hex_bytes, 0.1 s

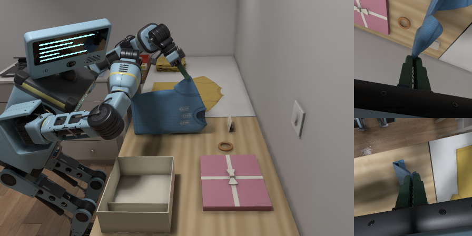R -224 556 1206, -12 92 38, 3 -38 93, 4. L 23 480 1195, 52 83 -18, 4 19 98, 4. Base. Camera 1581, -2 50 87, 100 4 0

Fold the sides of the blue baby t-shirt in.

7F678982E81E7F5801F5D8367BA856800800800F6D800800800
